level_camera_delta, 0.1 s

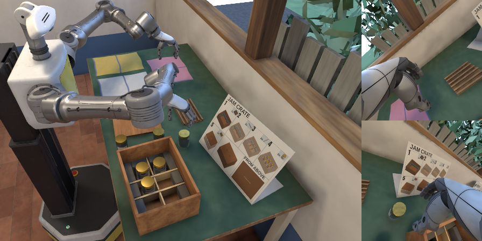R 17 839 907, 0 100 -1, 97 0 -25, 74, tips 11 6 134, 25 96 135, 6 96 135, -11 97 131. L -54 752 1325, 0 100 0, -96 0 -28, 69, tips 12 -8 134, 25 -94 136, 6 -94 135, -11 -94 131. Base. Camera 1046, 2 68 73, 100 -2 0

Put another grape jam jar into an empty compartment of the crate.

R516516531501500499501t500500500i500500500m500499500r500500500 L500500500500500500499t500501500i500500500m500500500r500500500 B500500500
